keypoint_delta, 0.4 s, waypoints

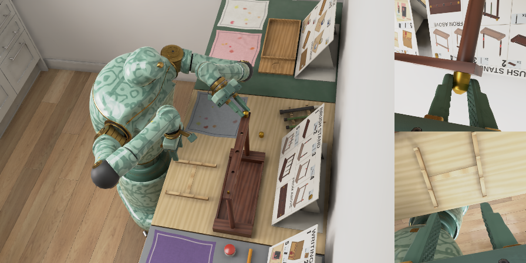R -237 1386 963, 1 100 0, -24 1 -97, 52. L 25 1310 1072, 63 45 -63, 71 0 70, 20. Base. Camera 1627, -9 79 60, 99 12 0

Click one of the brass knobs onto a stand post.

R520525535516497501526499499 L500503500515499516484499485 B500500500
